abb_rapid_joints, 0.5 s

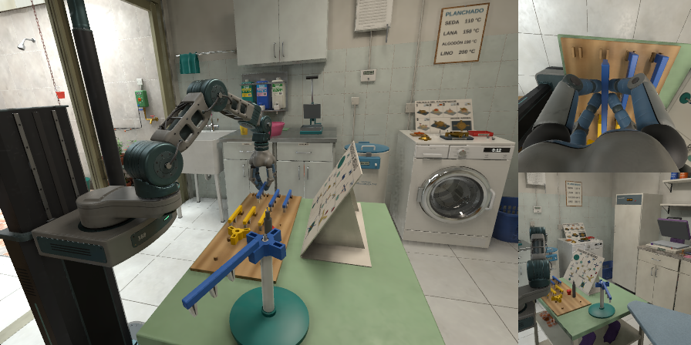R joints -8 -61 46 76 0 58 110, 391 470 82, 0 0 -100, 75 -66 0, 16, tips 0 -17 157, 19 0 156, 0 18 157, -18 0 156. Torso joints 594. Base. Camera 676 -520 471, -28 91 -30, 96 27 -5
MoveAbsJ [-8.5,-61.1,45.5,76.1,0.3,58.4,110.3], vmax, fine, tool0;
g_MoveTo 15.9;
Set_thumb [0.0,-17.0,156.5];
Set_index [18.7,0.0,156.4];
Set_middle [0.0,17.9,157.1];
Set_ring [-17.7,0.0,156.4];
Set_torso [593.8];
Set_base [0.0,0.0,0.0];

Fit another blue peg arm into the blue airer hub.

MoveAbsJ [7.5,-68.9,29.6,88.6,0.1,62.1,69.9], vmax, fine, tool0;
g_MoveTo 1.4;
Set_thumb [0.0,-4.2,150.4];
Set_index [-0.5,0.0,145.9];
Set_middle [0.0,-3.1,145.9];
Set_ring [0.9,0.0,146.1];
